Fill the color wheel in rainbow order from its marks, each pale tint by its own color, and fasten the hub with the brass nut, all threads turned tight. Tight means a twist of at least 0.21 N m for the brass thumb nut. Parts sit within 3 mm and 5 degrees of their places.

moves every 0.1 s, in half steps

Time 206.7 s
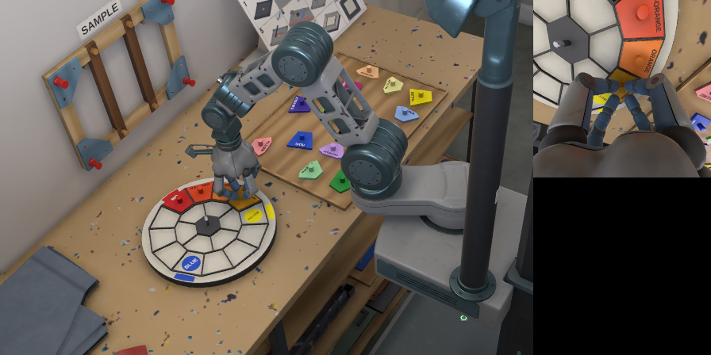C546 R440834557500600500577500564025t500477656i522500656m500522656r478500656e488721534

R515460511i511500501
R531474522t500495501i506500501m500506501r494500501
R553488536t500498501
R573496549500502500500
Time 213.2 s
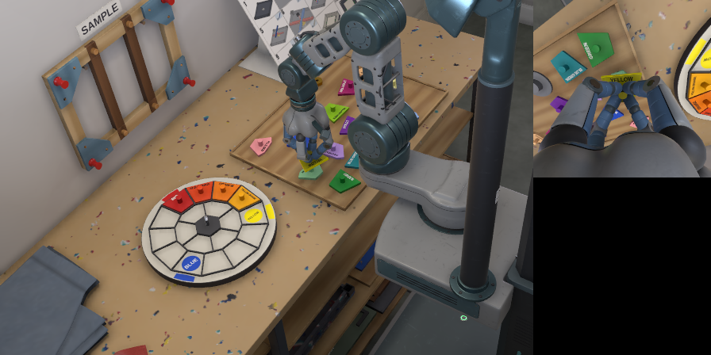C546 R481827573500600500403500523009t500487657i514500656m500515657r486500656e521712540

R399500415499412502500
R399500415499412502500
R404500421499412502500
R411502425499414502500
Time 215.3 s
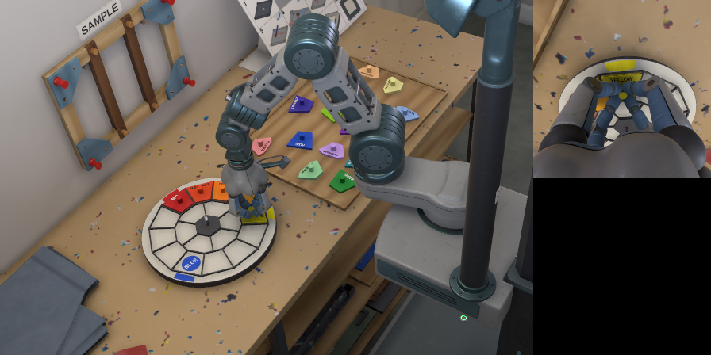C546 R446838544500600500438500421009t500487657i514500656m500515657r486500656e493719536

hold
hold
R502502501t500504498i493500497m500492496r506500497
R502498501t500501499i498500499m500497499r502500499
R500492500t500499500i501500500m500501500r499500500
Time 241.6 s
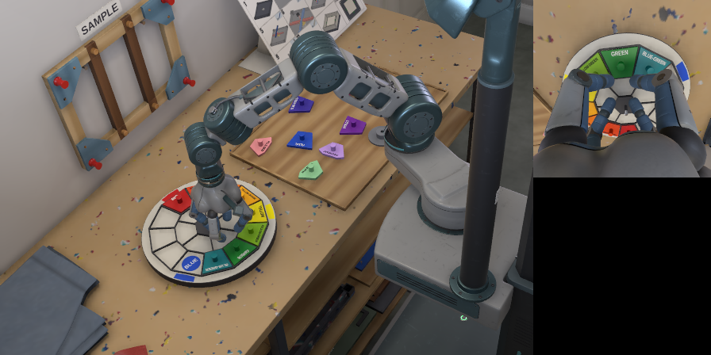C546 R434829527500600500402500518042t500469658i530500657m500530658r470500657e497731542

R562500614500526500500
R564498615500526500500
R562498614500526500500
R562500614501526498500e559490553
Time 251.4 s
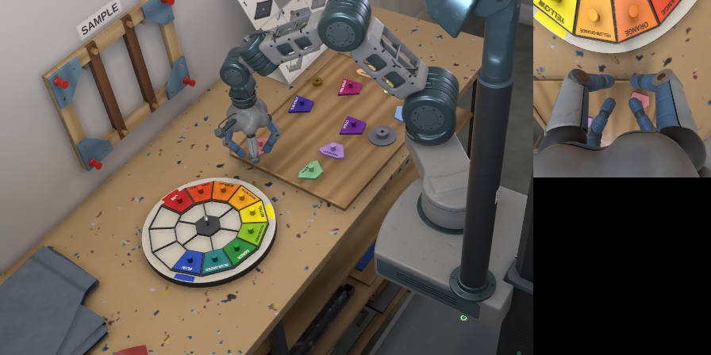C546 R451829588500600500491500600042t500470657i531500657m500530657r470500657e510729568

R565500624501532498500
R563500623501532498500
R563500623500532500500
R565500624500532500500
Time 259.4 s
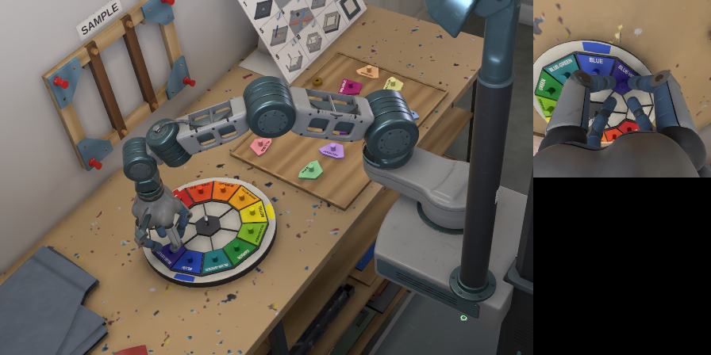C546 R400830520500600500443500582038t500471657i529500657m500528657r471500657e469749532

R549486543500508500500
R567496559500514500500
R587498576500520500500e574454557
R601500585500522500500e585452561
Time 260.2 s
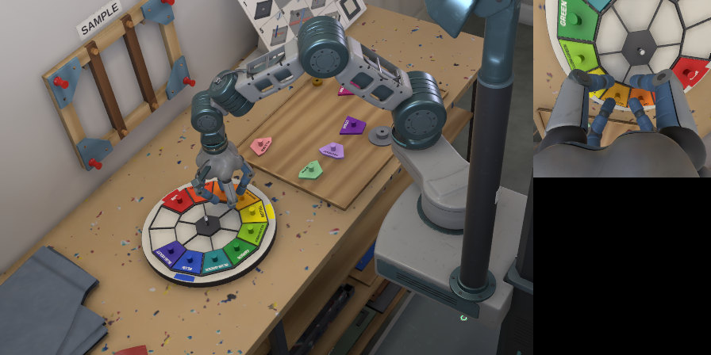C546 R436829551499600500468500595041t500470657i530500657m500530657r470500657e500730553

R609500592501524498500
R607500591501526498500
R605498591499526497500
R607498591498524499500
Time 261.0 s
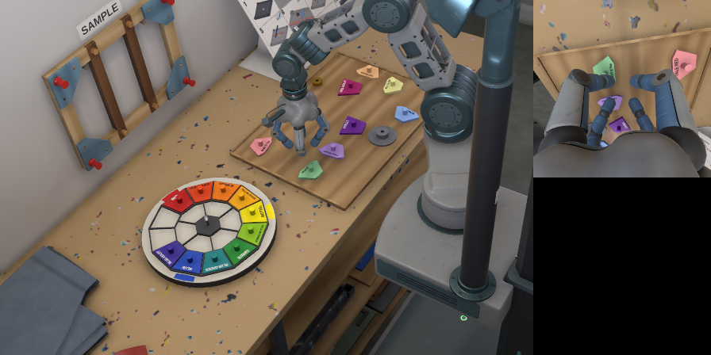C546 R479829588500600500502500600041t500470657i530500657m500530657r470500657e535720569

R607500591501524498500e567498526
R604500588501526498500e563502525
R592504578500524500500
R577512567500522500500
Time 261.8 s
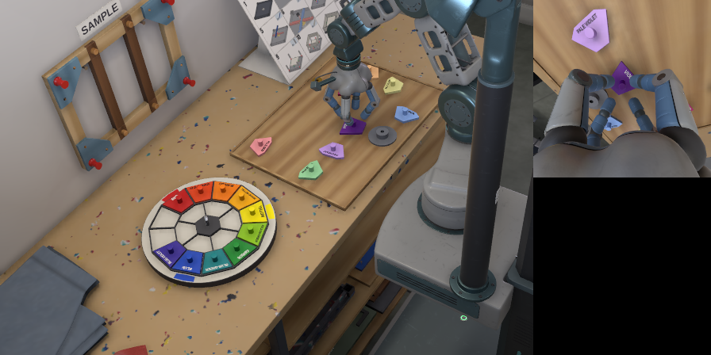C546 R513834616500600500531500595041t500470657i530500657m500530657r470500657e551721579

R500514500
R498508499
hold
hold
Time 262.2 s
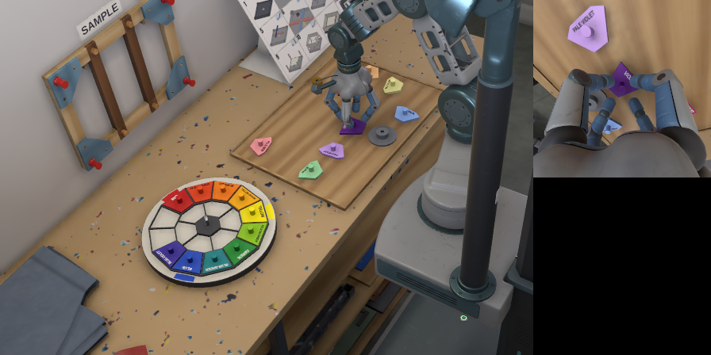C546 R513836617500600500531500595041t500470657i530500657m500530657r470500657e550722580

R500500500
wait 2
R502516501t500511500i488500500m500489500r511500500
R503530499
R503528499t500512500i488500500m500488500r512500500
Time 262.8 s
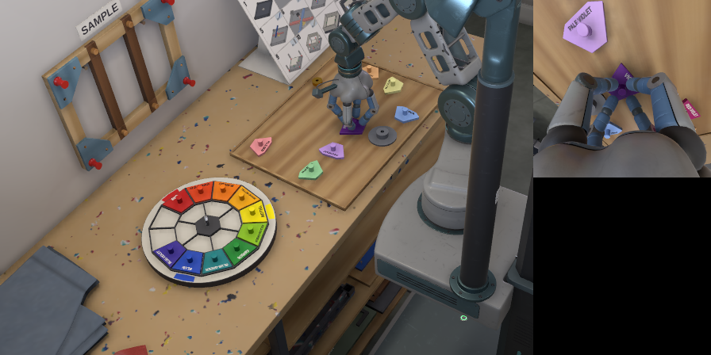C546 R513840616501600500531500595023t500479657i521500658m500522657r478500657e549723581

R500516500t500501499i498500499m500498499r502500499
Rt500504498i493500497m500493497r507500497
Rt500504500i495500500m500495500r505500500
R500500500t500503501i497500501m500497501r503500501
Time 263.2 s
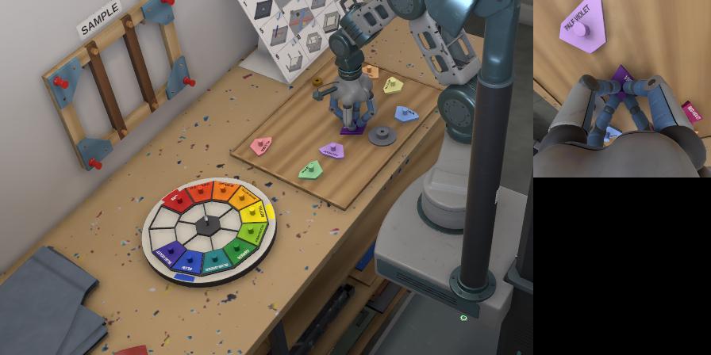C546 R513842617500600500531500595013t500484657i515500657m500516657r484500657e548724582

Rt500497501i503500501m500498501r497500501
Rt500500499i498500498m500498498r502500498
R500500500t500504497i493500496m500494496r507500496
R500494500t500509496i488500494m500490494r512500494
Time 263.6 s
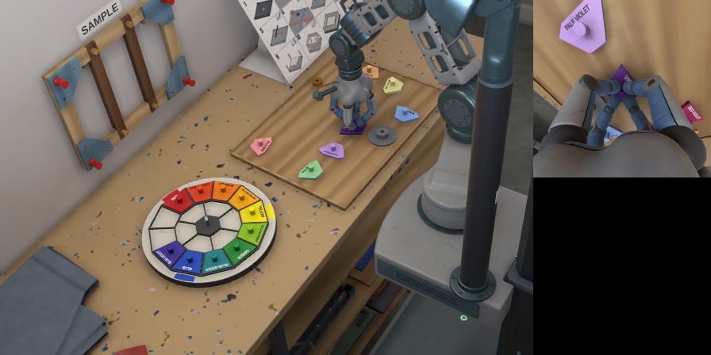C546 R513841617500600500531500595011t500484656i514500656m500514656r485500656e548724582

R500484500t500507497
R500468500r509500496
R497454497i491500496r509500496
R485448489
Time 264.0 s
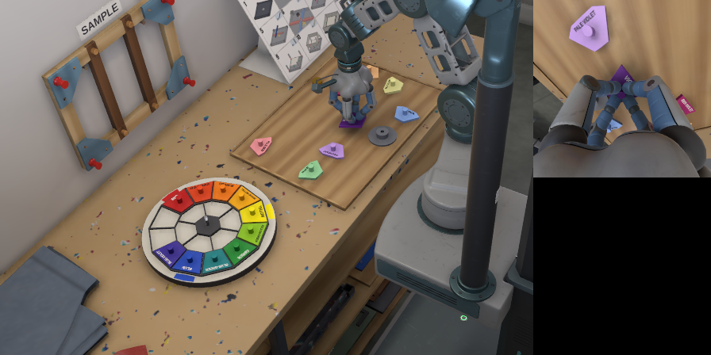C546 R513834616500600500531500595009t500485656i514500656m500513655r486500656e550721579

R471450480500498500500
R448462464500494500500
R431476453500492500500
R411490438500488500500
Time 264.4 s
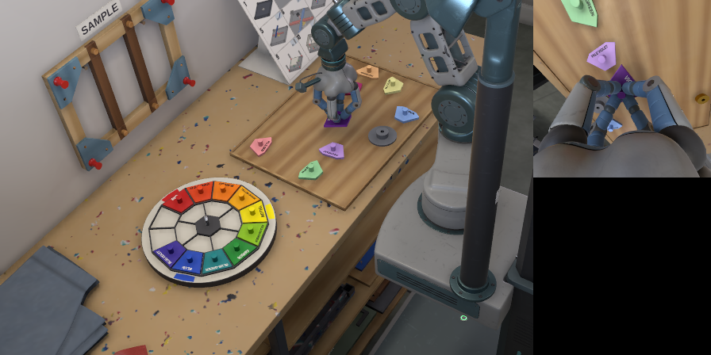C546 R501827608500600500527500596009t500485656i514500656m500513655r486500656e548718574

R399498430500486500500e444510484
R394500426500486500500
R394500426500486500500
R390500425498484499500
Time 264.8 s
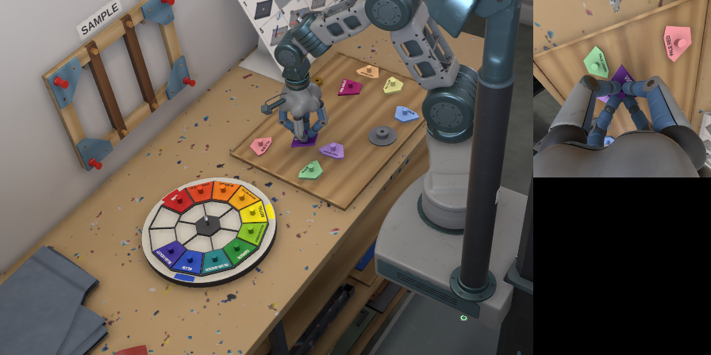C546 R481827594500600501518499598009t500485656i514500656m500513655r486500656e535720570

R390502423498484499500
R392502423499484502500
R394500424499484502500
R392500425499486502500
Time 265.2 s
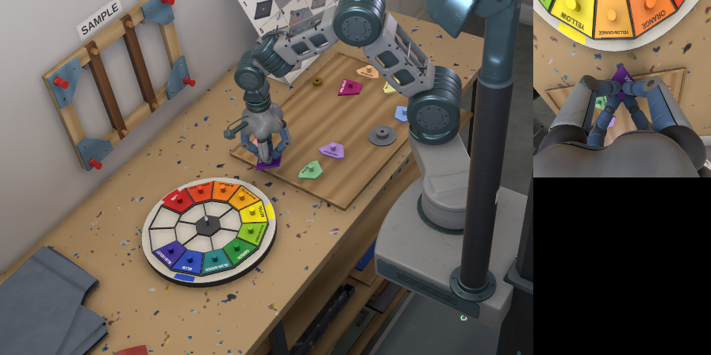C546 R455827576500600500505500600009t500485656i514500656m500513655r486500656e518724565

R392500425500486500500e419534470
R392500425502484501500
R392500423501484503500
R392500425499486502500
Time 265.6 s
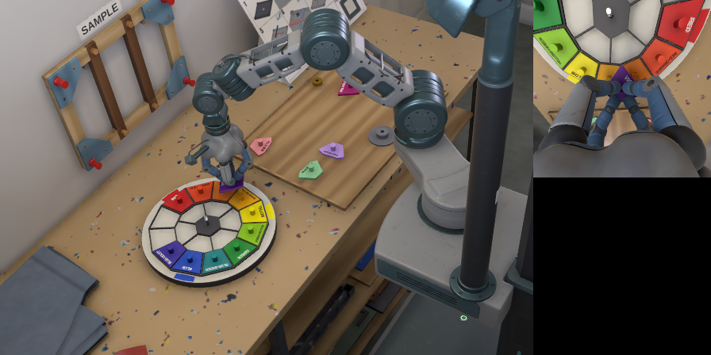C546 R435827562501600500495500600009t500485656i514500656m500513655r486500656e500731558

R392500425499484502500i490501495m500492496r509501495
R392500425499484502500
R392500423499484502500
R397502427501486503500
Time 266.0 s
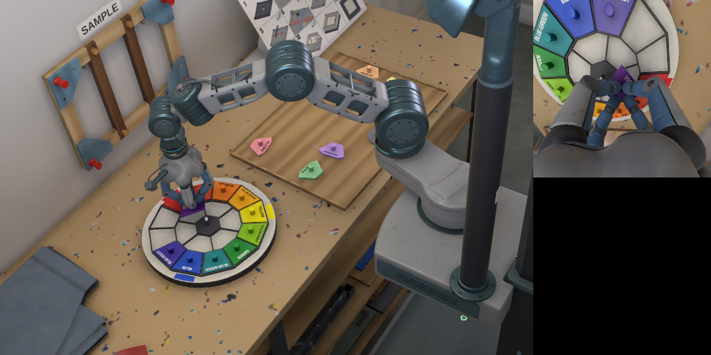C546 R409827544501600500482501598009t500485656i514500656m500513655r486500656e480741548

R406504434501486503500
R421512445499488502500e433560455
R440522459500490500500e447556462
R462528475501492503500e466544474
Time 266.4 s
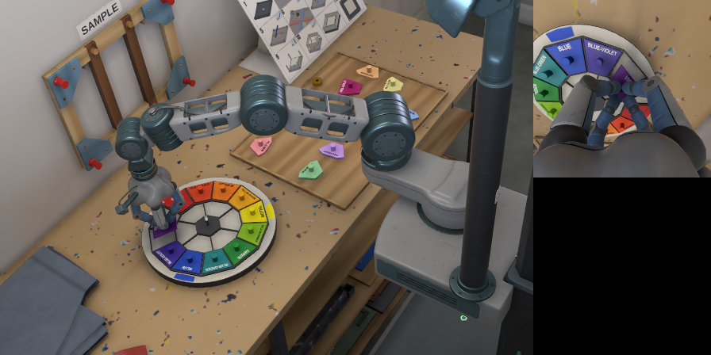C546 R394830533501600500474500597009t500485656i514500656m500513655r486500656e466753538

R480530485501496503500
R493526496i490501495r509501496
R497520501i490501495r509501496
R500512500i490501495m500493497r509501496
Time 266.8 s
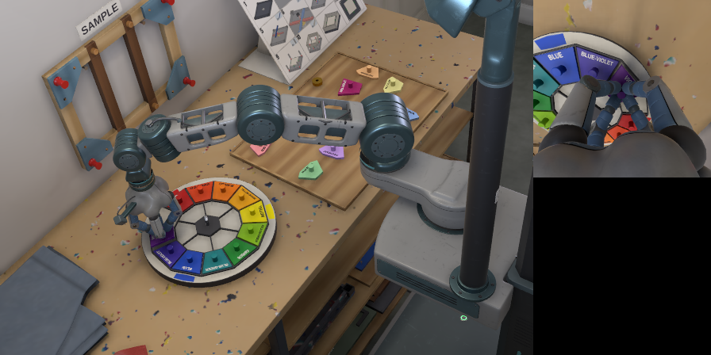C546 R392835532500600500473500596009t500485656i514500656m500513656r486500656e463758536

R500506500i490501495r510501496
Ri490501495r510501496
Ri490501495m500492496r509501495
Ri490501495r509501495
Ri490501495r509501495
Ri490502495r509502495
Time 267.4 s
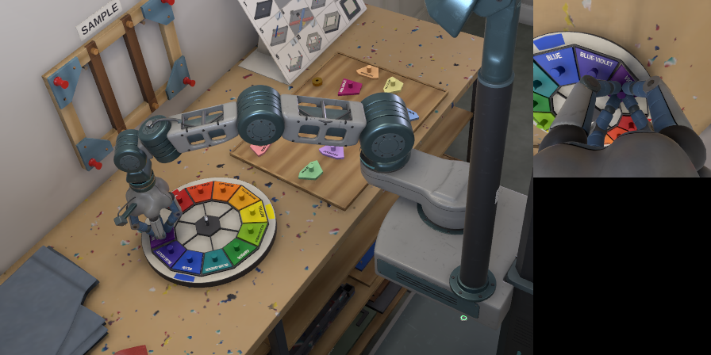C546 R392836532500600500473500596009t500485656i514500656m500513656r486500656e463758536

R499502502500498500500i490502495r509502495
R501506503500494500500i490502495r509502495
R501510503500494500500i490502495r509502495
R500512500i490502495r510502495
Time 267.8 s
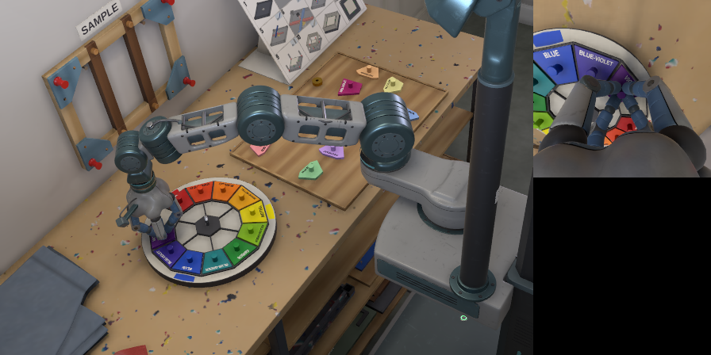C546 R392837532500600500470500595009t500485656i514500656m500513656r486500656e463758536

R500512500i490502495r510502495
R500510500i490502495r510502495
R502508501i490502495r510502495
Ri490502495r510502495
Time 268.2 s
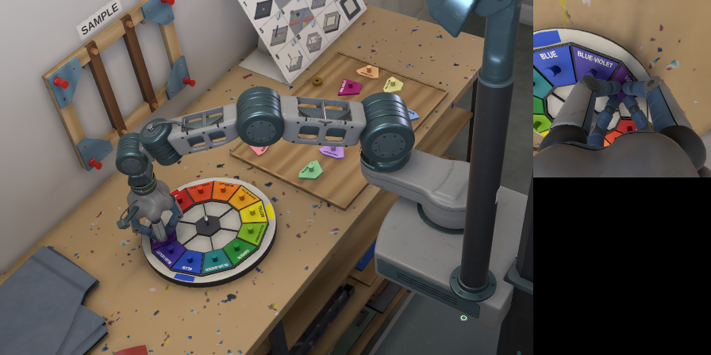C546 R392839532500600500470500595009t500485656i514500656m500513656r486500656e463759536

Rt500505498i490502495r510502495
Ri490502495r510502495
Ri490502495r510502495
R500504500i490502495r510502495
R500496500i490502495r510502495
R502488501i490502495r510502495
R502486501i490502495r510502495
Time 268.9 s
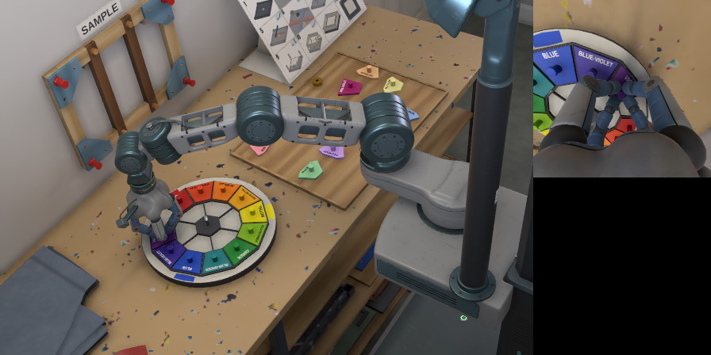C546 R392838532500600500470500595009t500485656i514500656m500513656r486500656e463759536

R502490501i490502495r510502495
R500496500i490502495r510502495
Ri490502495r510502495
Ri490502495r510502495
Ri490502495r510502495
Ri490502495r510502495
Ri490502495r510502495
Ri490502495r510502495
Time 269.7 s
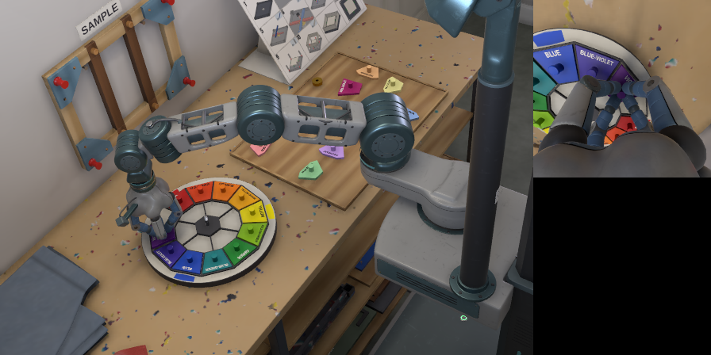C546 R392836532500600500470500595009t500485656i514500656m500513656r486500656e463758536

R500500500500498500500i490502495r510502495
R497502501i490502495r510502495
R497506501500498500500i490502495r510502495
R500510500i490502495r510502495
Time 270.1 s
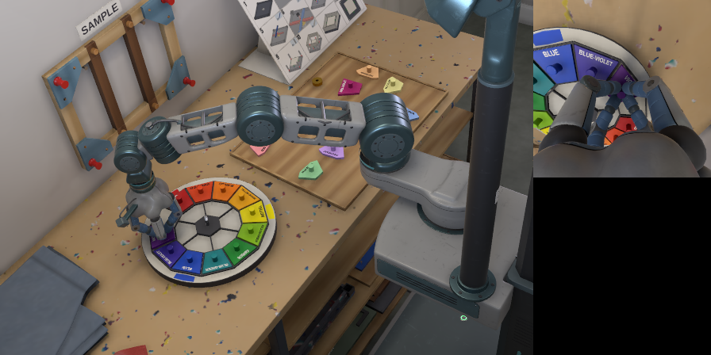C546 R392837532500600500469500595009t500485656i514500656m500513656r486500656e463758536

R502512501i490502495r510502495
R502510501i489502495r510502495
R500508500i489502495r510502495
Ri490502495r510502495
Ri490502494r510502495
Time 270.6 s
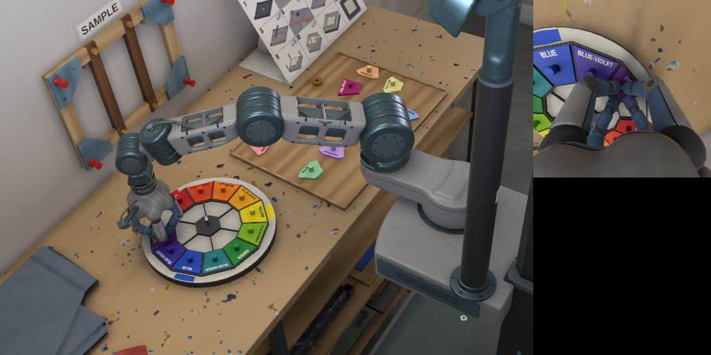C546 R392839532500600500469500595009t500485656i513500656m500513656r486500656e463759536

Ri490502494r510502495
Ri490502494r510502495
R500504500i490502495r510502495
R500496500i490502495r510502495
R500488500i490502495r510502495
R500486500i489502495r510503495
R500490500i489503495r510503495
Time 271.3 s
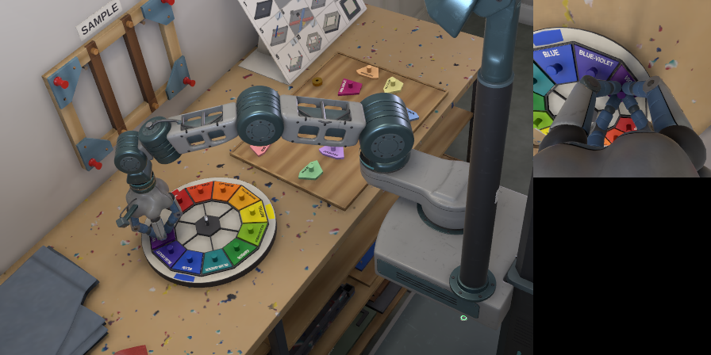C546 R392837532500600500469500595009t500485656i513500656m500513656r486500656e463758536

R500496500i490503494r510503495
Ri490503494r510503495
R500498500i490503494r510503495
Ri490503495r510503495
Ri490503495r510503495
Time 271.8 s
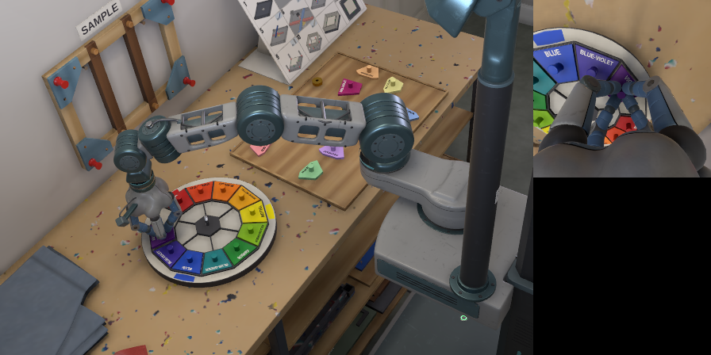C546 R392836532500600500469500595009t500485656i513500656m500513656r486500656e463758536

Ri490503495r510503495
Ri489503495r510503495
Ri489503495r510503495
R500504500500498500500i489503495r510503495
R500508500i490503494r510503495
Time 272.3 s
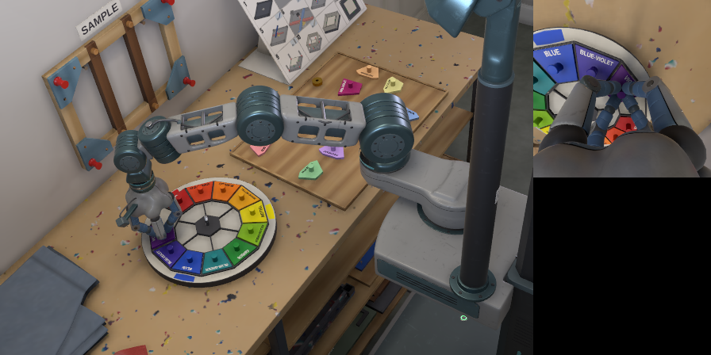C546 R392837532500600500468500595009t500485656i513500656m500513656r486500656e463758536

R500510500i490503494r510503495
R502510501i490503494r510503495
R502510501t500504498i489503494r510503494
R500508500i489503495r510503495
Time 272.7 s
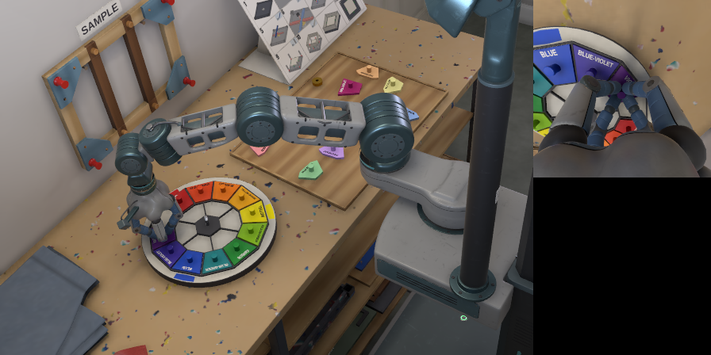C546 R392839532500600500468500595009t500485656i513500656m500513656r486500656e463759536

Ri490503495r510503495
Ri490503495r510503495
Ri490503495r510503495
Ri490503495r510503495
Ri490503495r510503495
R500496500i490503495r511503495
R500488500i490503495r511503495
R500486500i490503495r510503495
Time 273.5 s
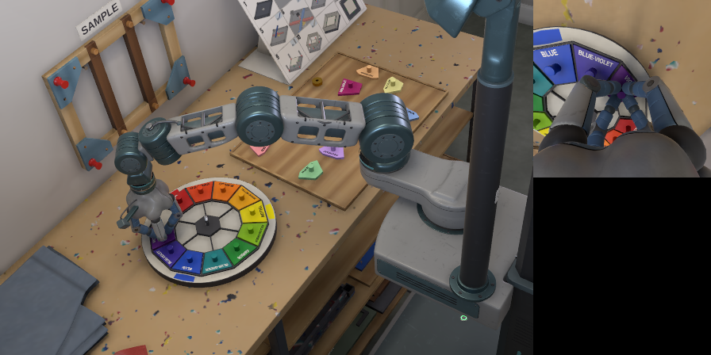C546 R392838532500600500468500595009t500485656i513500656m500513656r486500656e463758536

R502490501i489503494r510503494
Ri489503494r510503494
R500498500i489503494r510503494
Ri489503495m500492496r510503495
Ri489503495r510503495
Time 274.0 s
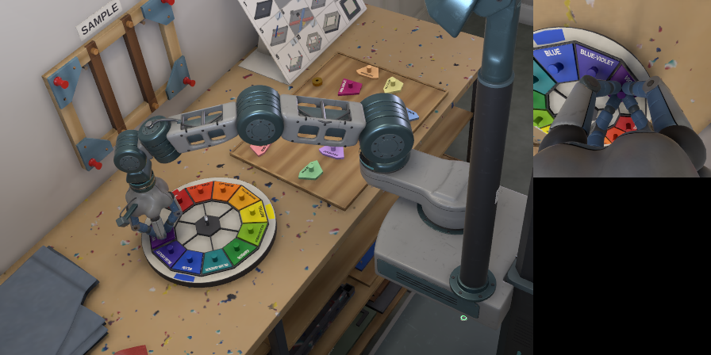C546 R392836532500600500468500595009t500485656i513500656m500513656r486500656e463758536

Ri489503495r510503495
Ri490503494r511503495
Ri490503494r511503495
R499500502i490503494r511503495
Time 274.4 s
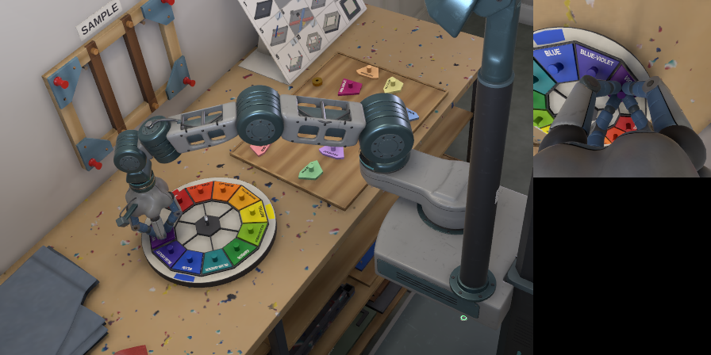C546 R392836532500600500468500595009t500485656i513500656m500513656r486500656e463758536

R499502502i489503494r510503494
R501506503500502500500i489503494r510503494
R501510503i489503494r510503494
R499512502i489503494r510503495
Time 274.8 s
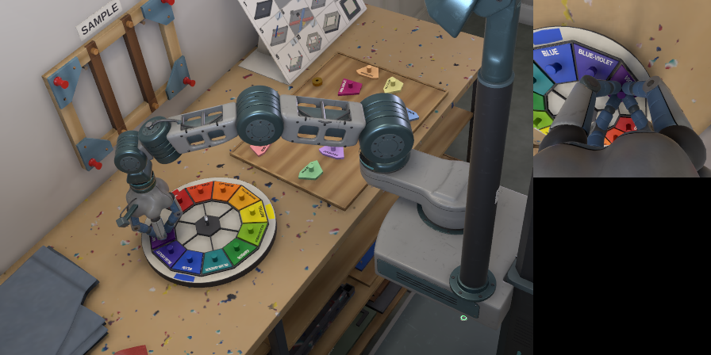C546 R392837533500600500469500595009t500485656i513500656m500513656r486500656e463758536

R500510500i489503494r510503495
R500510500i489503494r510503494
R501506503i489503494r510503495
Rt500504499i489503495r511503495
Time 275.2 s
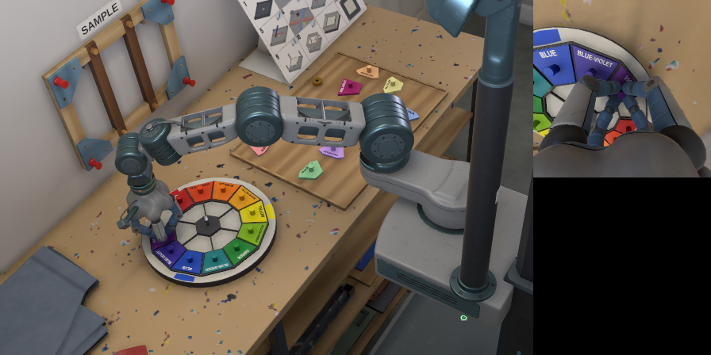C546 R392839532500600500469500595009t500485656i513500656m500513656r486500656e462759536

R501504503500500500500i489503495r511503495
Ri489503495r511503495
Ri489503494r511503494
Ri489503494r511503494
R499496502i489503494r511503494
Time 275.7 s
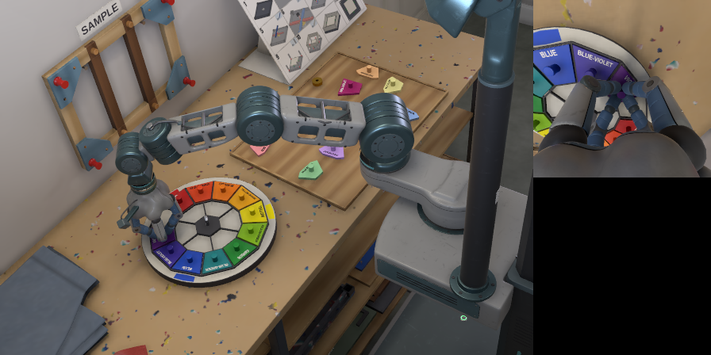C546 R392839532500600500469500595009t500485656i513500656m500513656r486500656e463759536

R501488503i489503494r511503494
R499486502i489503494r511503494
R502490501i489503494r511503494
R500494500i489503494r511503494
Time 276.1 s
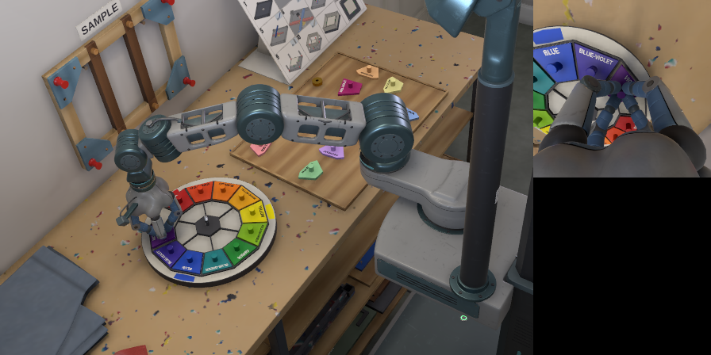C546 R392837533500600500469500595009t500485657i513500656m500513656r486500656e463758536

Ri489503494r511503494
R500498500i489503494r511503494
Ri489503494r511503494
Ri489503494r511503494
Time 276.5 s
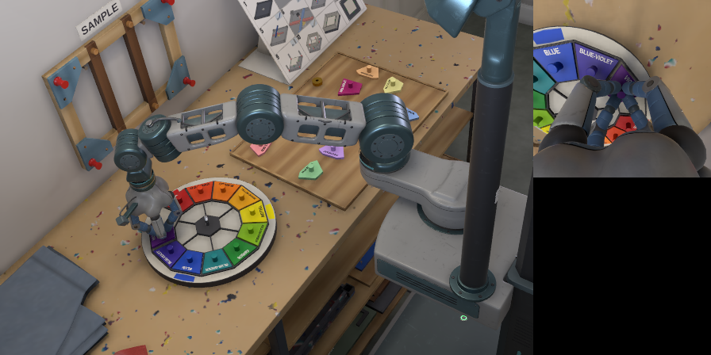C546 R392836533500600500469500595009t500485657i513500656m500513656r486500656e463757536

Ri489503494r511503494
Ri489503494r511503494
Ri489503494r511503494
R501502498500498500500i489503494r511503494
R501506498i489503494r511503494
R501510498500498500500i489503494r511503494
R500512500i489503494r511503494
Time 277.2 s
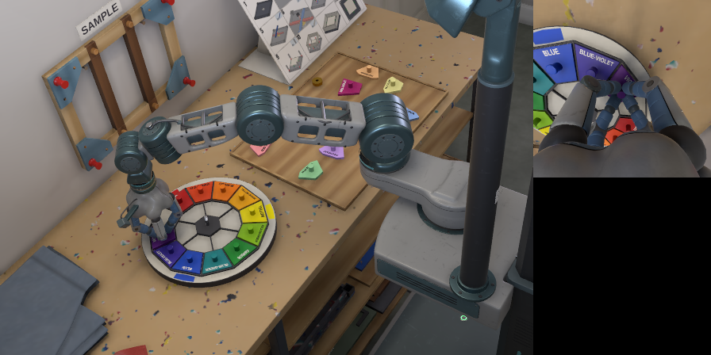C546 R392837532500600500468500595009t500485657i513500656m500513656r486500656e463758536

R500512500i489503494r511503494
R500508500i489503494r511503494
Ri489503494r511503494
Ri489503494r511503494
Ri489503494r511503494
Ri489503494r511503494
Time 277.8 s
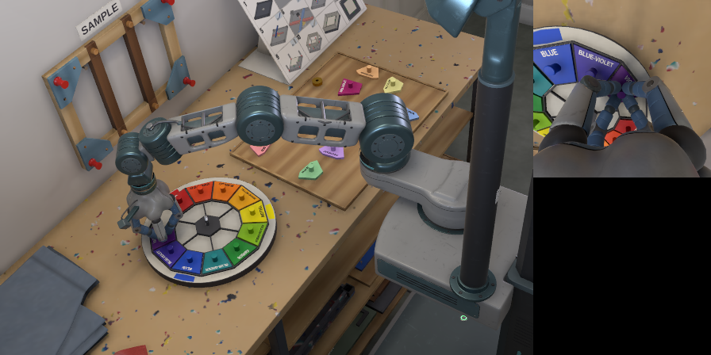C546 R392839532500600500467500595009t500485657i513500656m500513656r486500656e463758536

Rt500503499i492503495m500494497r508503496
R500502500t500501500i497501499m500498499r503501499
R500500500t500499500i501500500m500501500r499500500
R500492500t500497500i503500500m500503500r497500500
R500480500t500494500i505500500m500505500r495500500
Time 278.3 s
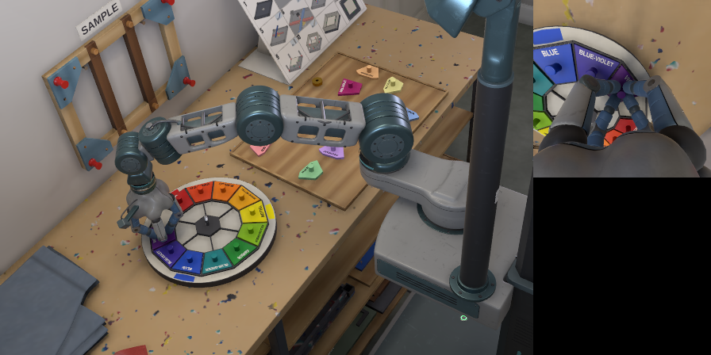C546 R392838532500600500467500595014t500483657i516500656m500516656r483500657e463758536

R499464502t500485500i516500500m500515500r485500500e506492502
R503454505t500487501i514500501m500514501
R513462513t500492501r491500501
R526474525
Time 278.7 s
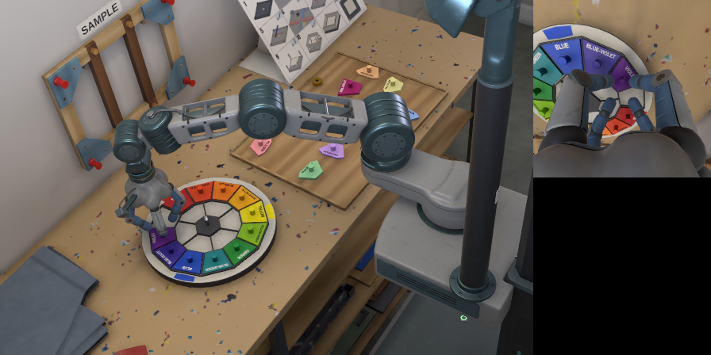C546 R394830534500600500467500595041t500469658i530500657m500529657r470500657e465755537

R544486546
R561494564500502500500
R579498580
R591500590498502499500
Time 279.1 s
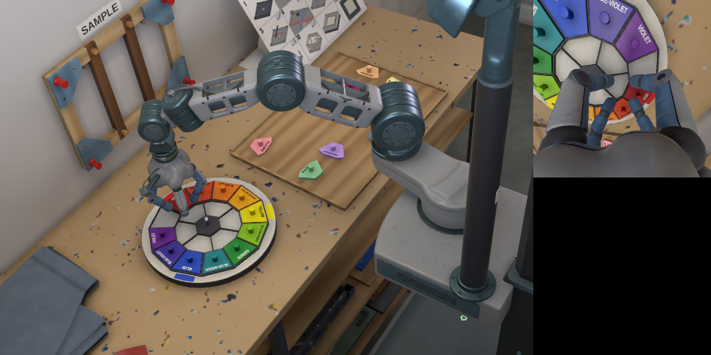C546 R408829548499600501468499595042t500469658i530500657m500530657r470500658e475745546

R595498596498504499500e579460568
R596498598e580466564
R596500598501504498500
R595500596
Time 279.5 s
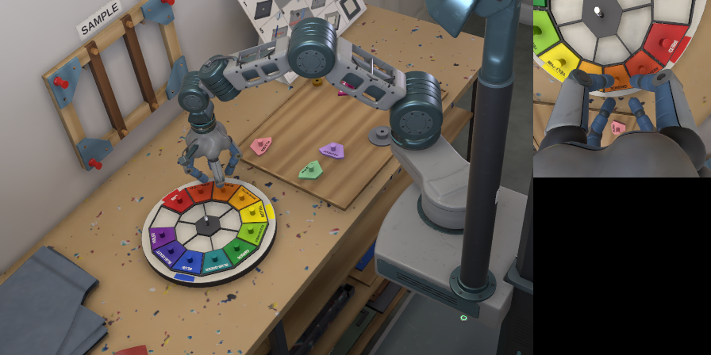C546 R428829569499600500471499596042t500469658i530500657m500530657r470500658e493737559

R595500596
R596498598498502499500
R596498598498504499500
R595500598501504498500
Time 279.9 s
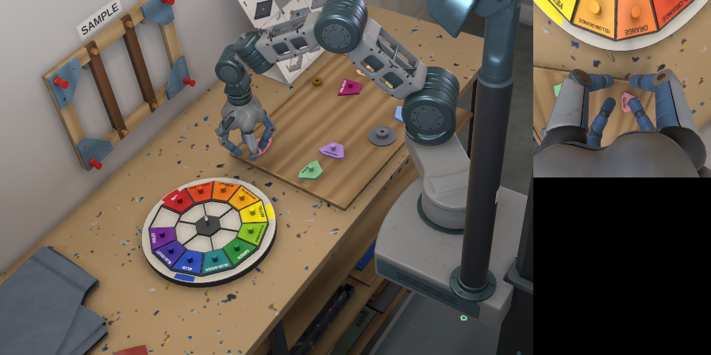C546 R446828587499600500472500596042t500469658i530500657m500530657r470500658e508731570

R595500596501504498500e569492541
R595500596
R596500598500502500500
R595500598500502500500
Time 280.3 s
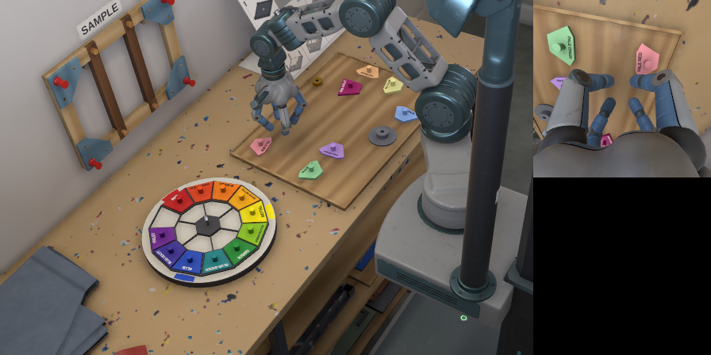C546 R469828610499600500474500597042t500469658i530500657m500530657r470500658e522729578

R595500598501504498500
R597500596501504498500
R595500596500504500500
R595500598
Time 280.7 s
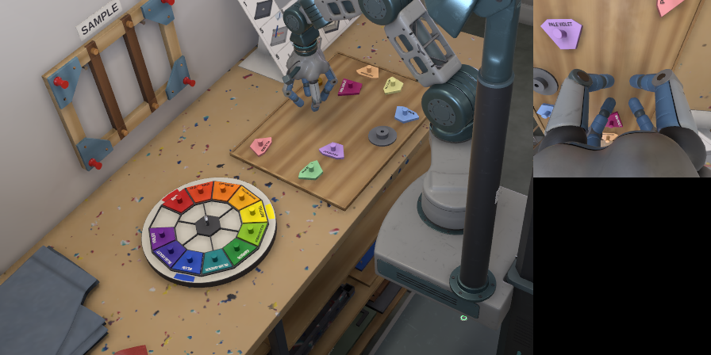C546 R487828628500600500476500597042t500469658i530500657m500530657r470500658e534728586

R595498598501504498500e548516541
R591500595e548522539
R584506584500502500500e540520538
R572512571500502500500e531518535
